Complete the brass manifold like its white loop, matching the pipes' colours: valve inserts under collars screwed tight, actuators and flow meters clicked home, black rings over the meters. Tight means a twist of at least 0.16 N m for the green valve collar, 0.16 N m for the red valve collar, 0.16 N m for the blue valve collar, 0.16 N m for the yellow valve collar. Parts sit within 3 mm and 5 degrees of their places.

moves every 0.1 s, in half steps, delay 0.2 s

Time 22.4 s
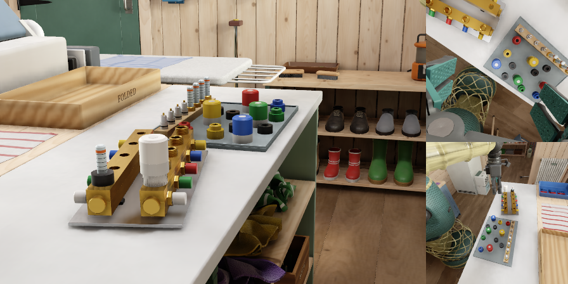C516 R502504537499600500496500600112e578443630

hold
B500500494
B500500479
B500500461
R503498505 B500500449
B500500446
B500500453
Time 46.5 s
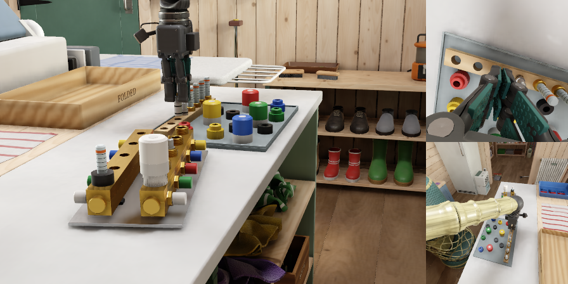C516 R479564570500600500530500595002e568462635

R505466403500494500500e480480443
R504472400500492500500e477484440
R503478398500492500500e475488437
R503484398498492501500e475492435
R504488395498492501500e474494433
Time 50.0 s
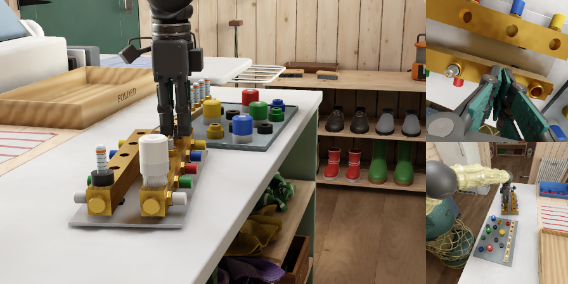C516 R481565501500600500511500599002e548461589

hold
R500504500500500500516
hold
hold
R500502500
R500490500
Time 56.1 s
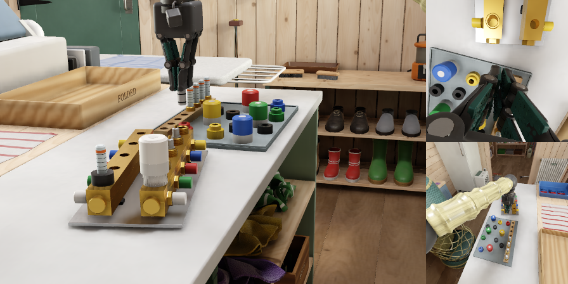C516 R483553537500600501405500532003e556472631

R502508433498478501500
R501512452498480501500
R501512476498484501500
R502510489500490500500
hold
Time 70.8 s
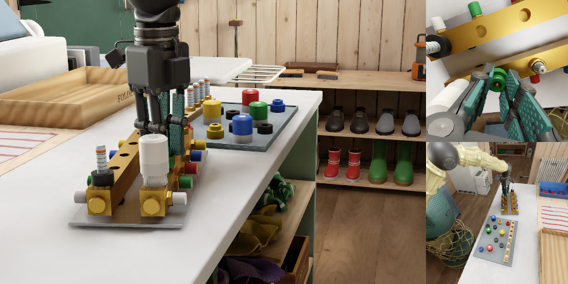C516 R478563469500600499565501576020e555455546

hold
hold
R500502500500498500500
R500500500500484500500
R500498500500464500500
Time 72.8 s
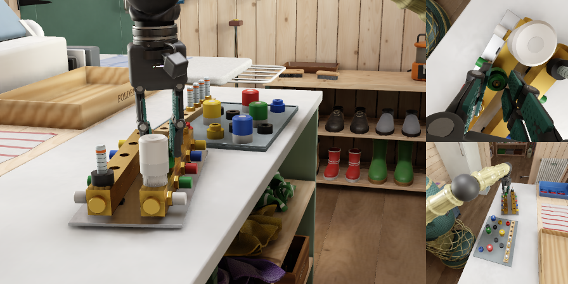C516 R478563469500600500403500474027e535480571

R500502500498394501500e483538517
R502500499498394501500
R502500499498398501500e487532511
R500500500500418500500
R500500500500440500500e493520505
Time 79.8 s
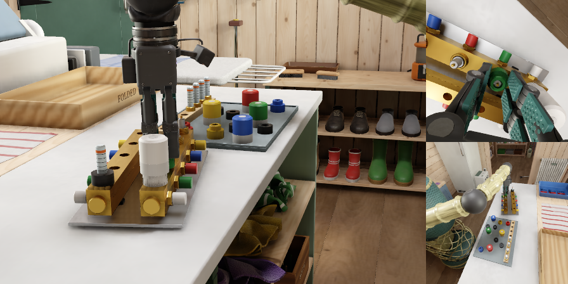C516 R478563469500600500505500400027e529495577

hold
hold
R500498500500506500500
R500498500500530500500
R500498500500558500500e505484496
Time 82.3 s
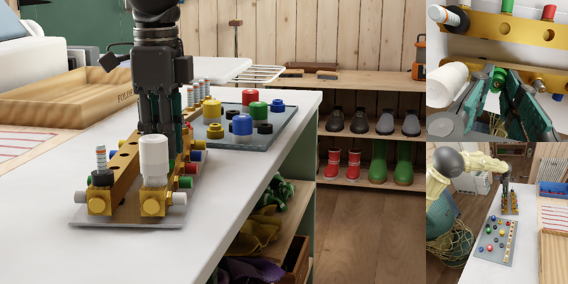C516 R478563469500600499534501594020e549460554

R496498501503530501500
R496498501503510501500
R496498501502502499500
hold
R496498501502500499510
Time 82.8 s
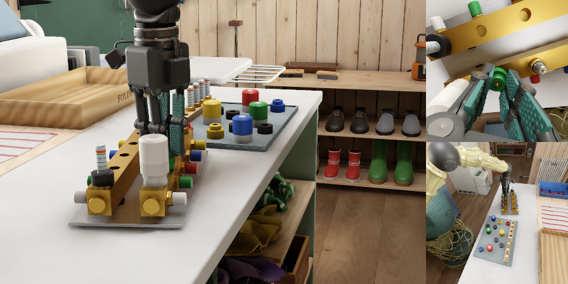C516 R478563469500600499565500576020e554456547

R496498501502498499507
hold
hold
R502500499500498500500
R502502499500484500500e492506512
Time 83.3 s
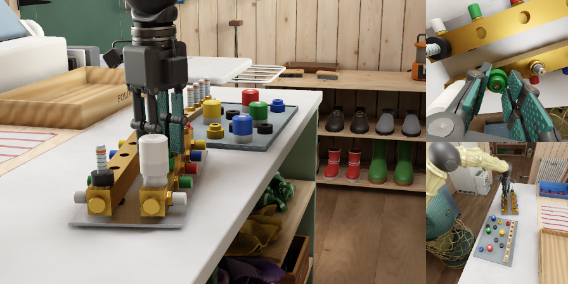C516 R478563469500600500565500576027e554456547

R500502500500466500500
R501502502500436500500
R502498499498408501500e471528546
R502498499498396501500
R499500503498394501500e465538548
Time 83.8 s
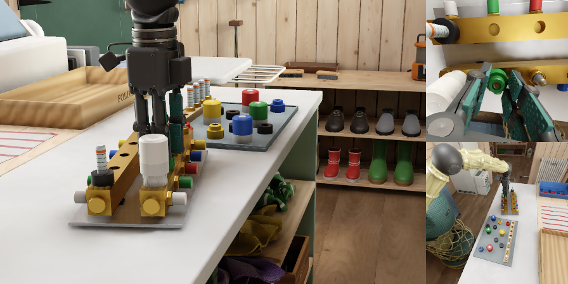C516 R478563469500600501534499594027e551459551

R500500500498394501500
R502500499500396500500e468540538
R502500499500396500500
R500500500498394501500e473540534
R500500500498394501500
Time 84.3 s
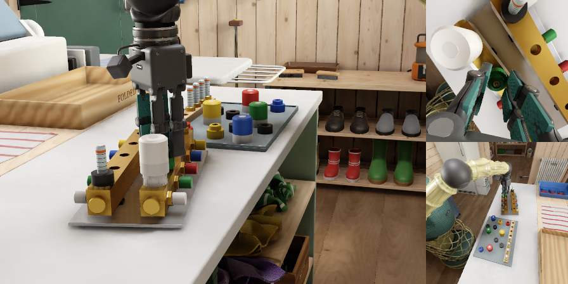C516 R478563469500600501440500580027e542468563

R500500500498394501500e474542527
R499500498498394501500
R502502499498396501500e478542521
R502500499500396500500
R500500500500394500500e481540518
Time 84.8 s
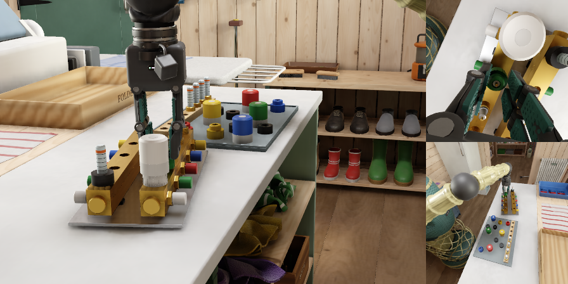C516 R478563469500600500400500493027e535479571

R499498498498394501500
R500502500498394501500e485538517
R503500501498396501500
R502500499498398501500e487534511
R500500500500416500500
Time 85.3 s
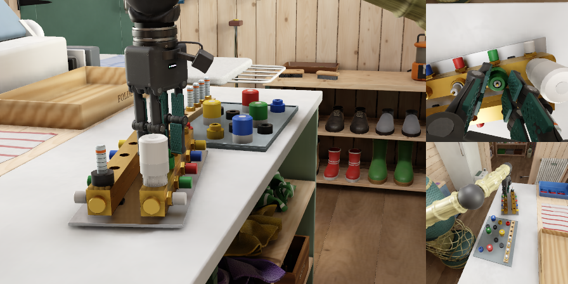C516 R478563469500600500451500413027e531490575

R500500500500440500500e491522505
R500500500500468500500
R500500500
hold
R501500497500500500473
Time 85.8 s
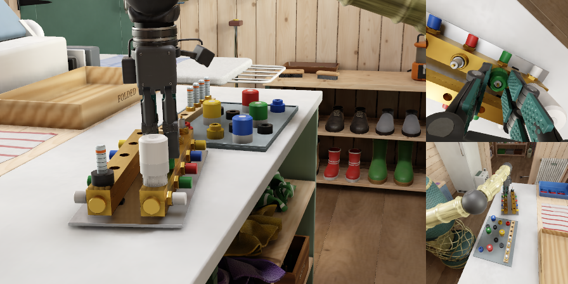C516 R478563469500600500506500400027e528496577

hold
hold
hold
R501500502501506502500
R498500501501530502500
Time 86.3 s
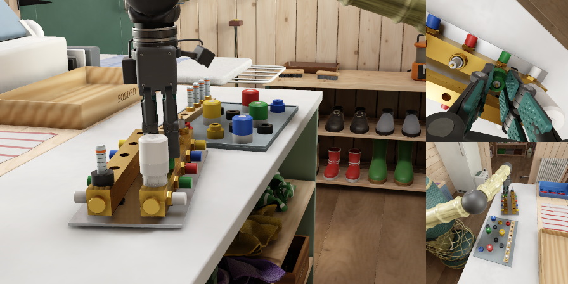C516 R478563469500600500506500400020e528496577

R498500501500560500500e507482495
R498500501502584499500
R498500501502596499500e512470491
R498500501502602499500
R498500501502604499500e514466486
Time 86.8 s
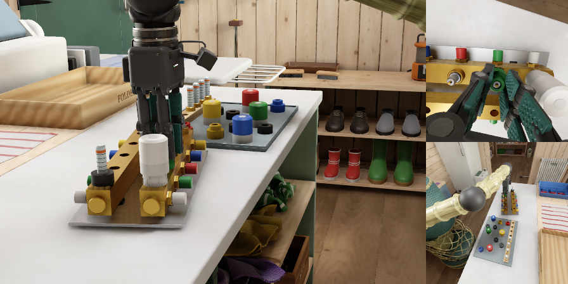C516 R478563469500600500459500409020e530492576

R498500501502604499500
R498498501504604499500e516466481
R498498501504602499500
R498498501504602499500e521462477
R498498501504604499500
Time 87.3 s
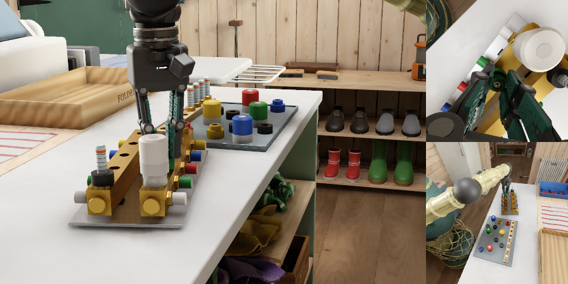C516 R478563469500600499402500481019e533483573

R498498501504604499500e521462472
R498498501502604499500
R498498501502604499500e526460468
R498498501502604499500
R498498501502604499500e529460463
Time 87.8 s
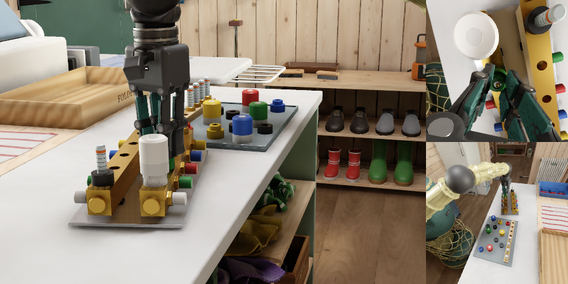C516 R478563469500600499428501569019e539473567

R498498501504604499500
R498498501504602499500e531464458
R498498501503602501500
R498498501503600501500e534468455
R498498501503582501500
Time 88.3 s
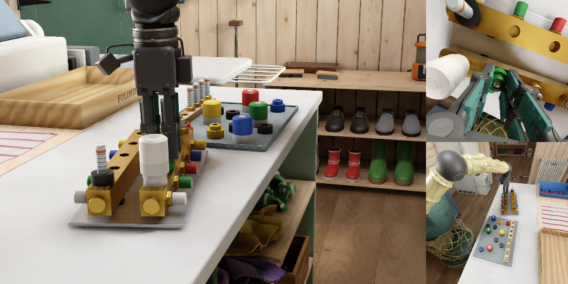C516 R478563469500600499515501599019e547463557

R498498501502558499500
R498498501502532499500
R498498501503512501500
hold
hold
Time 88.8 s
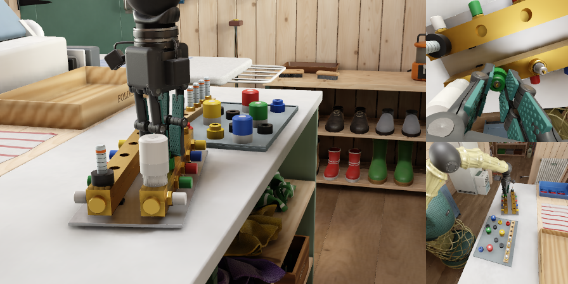C516 R478563469500600499565501576019e553457549

R498498501502500499510
R498498501502500499508
hold
hold
R500500500501496502500
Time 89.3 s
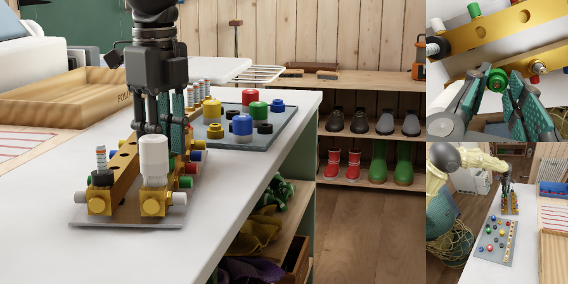C516 R478563469500600500566500575027e553457548

R500502500500484500500
R500502500500466500500
R500500500500436500500e474520534
R501500502500408500500
R501500502498396501500
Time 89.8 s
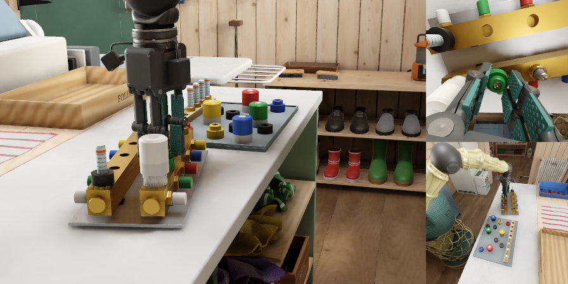C516 R478563469500600500550500587028e552458549

R502500499498394501500e467538547
R501498497498394501500
R498500501500394500500e468542538
R500500500500396500500
R502502499498396501500e472542532
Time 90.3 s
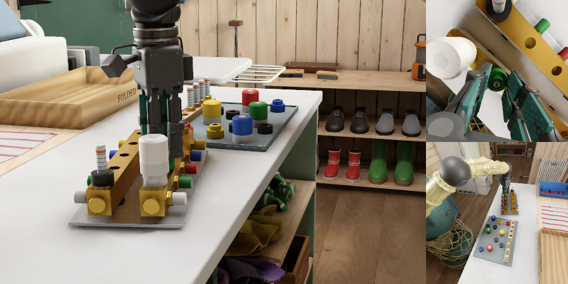C516 R478563469500600500457500590028e543467562

R502502499498394501500
R500500500500394500500e476544526
R500498500500394500500
R500500500498394501500
R500500500498396501500e480540521
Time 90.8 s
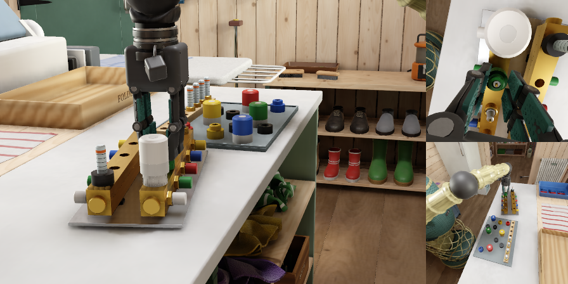C516 R478563469500600500401500513028e536478570

R502500499500394500500
R500502500500394500500e482540515
R502500499498394501500
R500500500498396501500e486536514
R500500500498398501500
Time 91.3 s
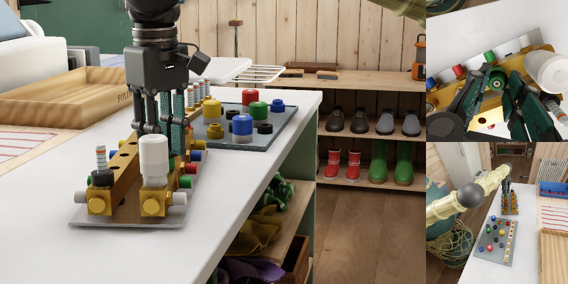C516 R478563469500600500435500424028e531488575

R500500500500416500500e490528508
R502500499500440500500
R500500500500470500500
R500500500500490500500
hold
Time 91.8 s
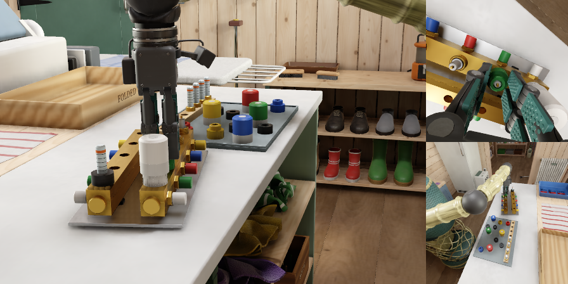C516 R478563469500600500504500400028e528496577

R502500499500500500472
hold
hold
hold
R498500501500506500500
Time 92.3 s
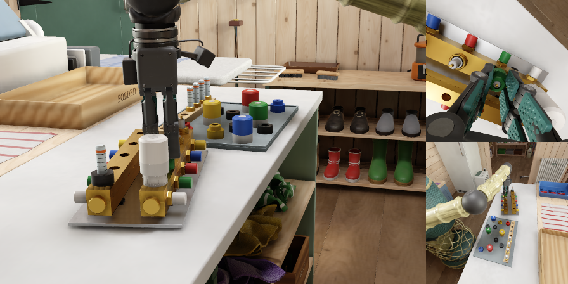C516 R478563469500600500506500400020e528496577

R498500501500532500500
R498500501500564500500e507482497
R498500501502586499500e509478495
R498500501502598499500
R498500501502604499500e515464488
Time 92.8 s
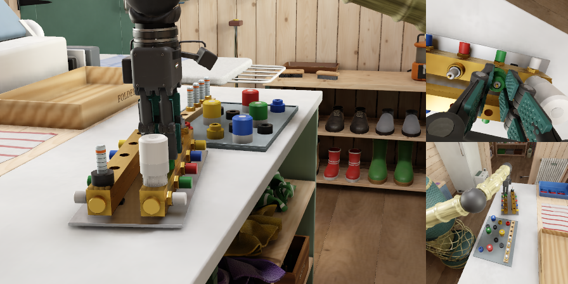C516 R478563469500600500474500403019e529494577

R498500501502604499500e514466486
R498500501504604499500e515466483
R498500501504604499500
R498498501504604499500e518464480
R498498501502604499500
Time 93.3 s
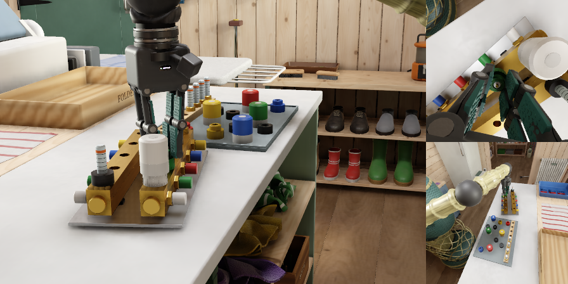C516 R478563469500600499407500464019e532485574

R498498501502604499500e520462475
R498498501502604499500
R498498501502604499500e523460472
R498498501502604499500
R498498501502604499500e526462466
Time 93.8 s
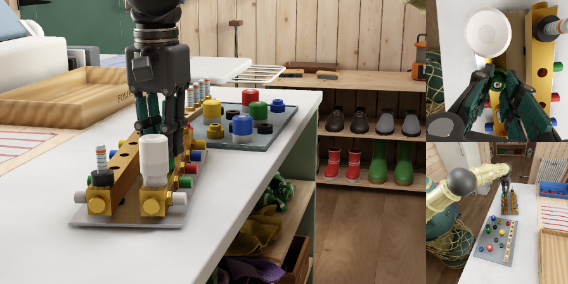C516 R478563469500600499417500556019e538475568

R498498501504604499500
R498498501502604499500
R498498501502604499500e531464458
R498498501502604499500
R498498501502600499500e532468455
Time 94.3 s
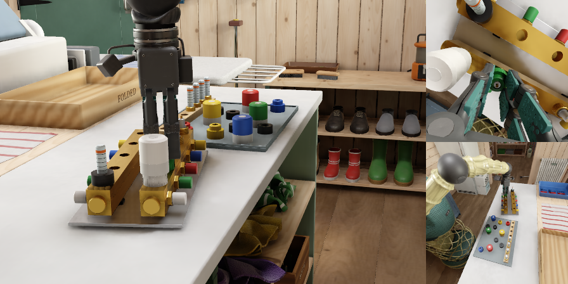C516 R478563469500600499499501600019e545465559

R498498501503580501500
R496498501503558501500
R498498501501530502500
hold
hold
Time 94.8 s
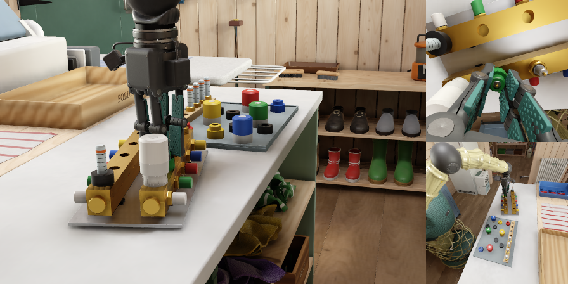C516 R478563469500600500563500577019e552458550

R498498501500502500510
R498498501500502500508
hold
R500500500
R500498500
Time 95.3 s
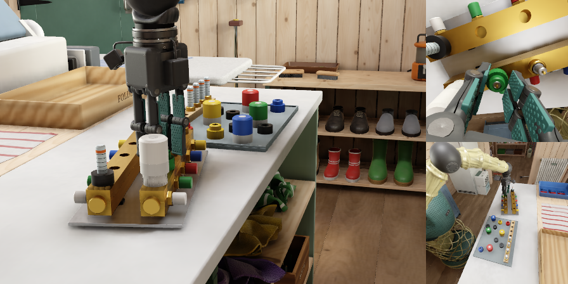C516 R478563469500600500565500576027e553457549

R501486502
R505472507500498500500
R512462525500490500500e511478534
R521462550500482500518e514472559
R529470575500472500500e518466579
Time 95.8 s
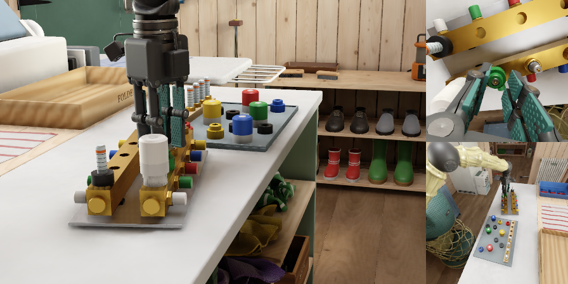C516 R478559470500600500564500577027e554456550

R538476586500466500500e521466593
R541482594500464500500e522472601
R541490596499462498500e522480601
R540494598499462498500e524484600
R539496596502464499500e525488602
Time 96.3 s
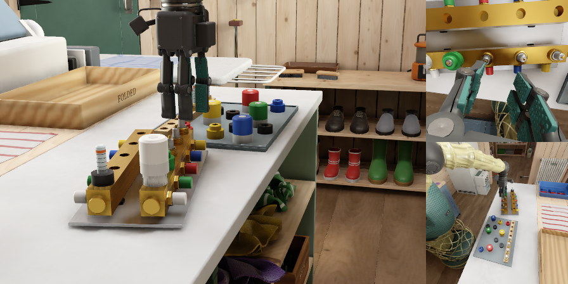C516 R488553492499600500540500592045e559447571

R541498596502464499500e526494601
R541500596502462499500e528498601
R542502597502462499500e531504602
R542502597500462500500
R539504596499464498500
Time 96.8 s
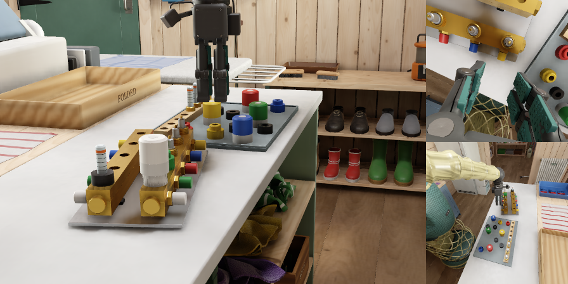C516 R499552518499600500506500600045e567444599

R539506596501464497500e536516600
R541508596502464499500e538522599
R541508596502464499500e545524599
R541508596502462499500e548528597
R539508596502462499500e552532596
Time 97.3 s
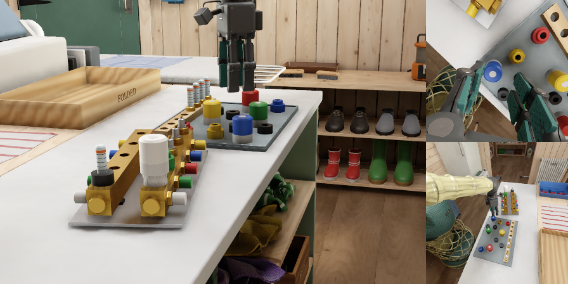C516 R510554544499600500471500596045e577448627

R539510596502464499500e555536592
R541512594500464500500e559542591
R541512594499464498500e563546589
R539514596501464497500e563550585
R539514594502464499500e568554581
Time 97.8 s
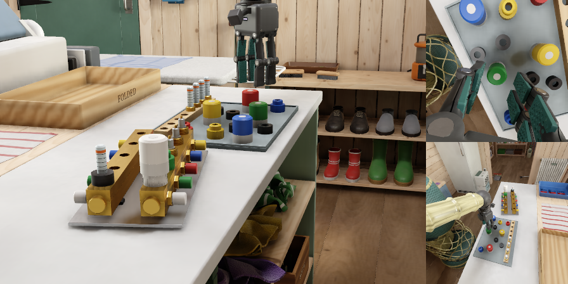C516 R521557570499600499440500580045e592457654

R539516590502464499500e568556576
R534516583502462499500e563556568
R529518570502462499500e556552556
R521518554502464499500e542546542
R515514539502466499500
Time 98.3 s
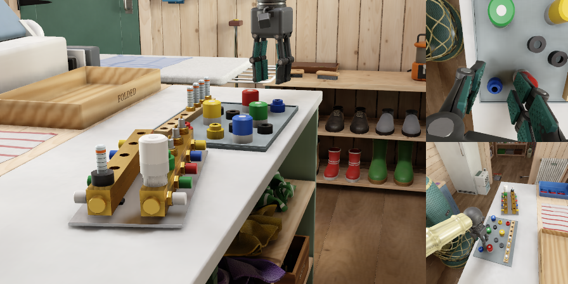C516 R531561594500600499416500555045e611473676

R509510522502474499500
R504508509502484499500
R501506502
R500502500
hold
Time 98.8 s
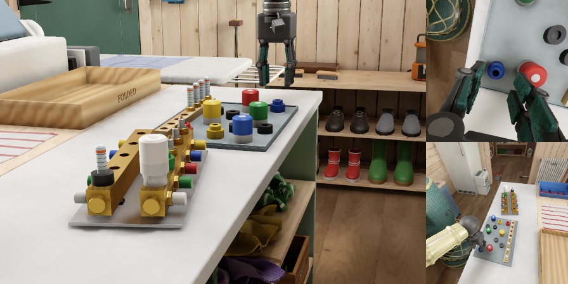C516 R535565602500600500406500533045e618481683

hold
R501512497500500500488
R501528497
R501540497
R500544500
R500532500e492516507
